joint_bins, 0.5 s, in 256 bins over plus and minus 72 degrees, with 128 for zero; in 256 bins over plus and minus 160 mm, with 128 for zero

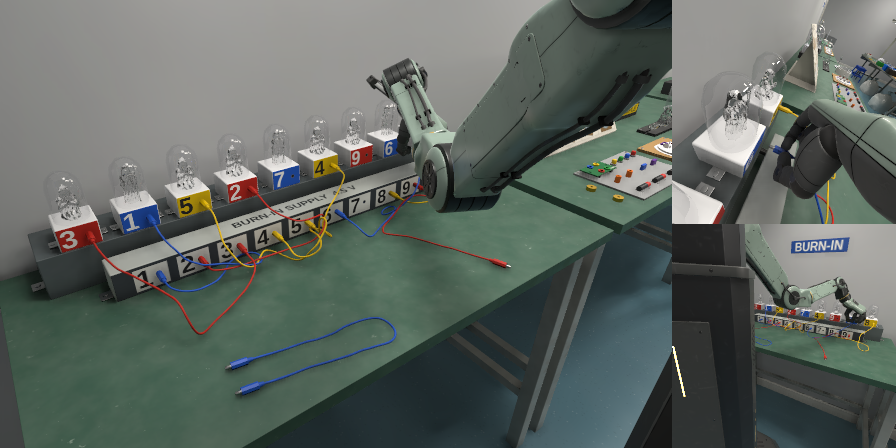R joints 58 37 70 -27 -76 69, 406 -670 101, 24 -16 -96, -54 -84 1, 0, tips 22 43 128, 25 66 131, 8 54 75, -13 52 67. Torso joints 645. Base. Camera 146 427 554, 33 -79 -51, -92 -39 0

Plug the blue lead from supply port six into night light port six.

128 129 127 128 129 128 0 126 119 134 126 136 134 128 128 128 128 128 127 128 128 128 128
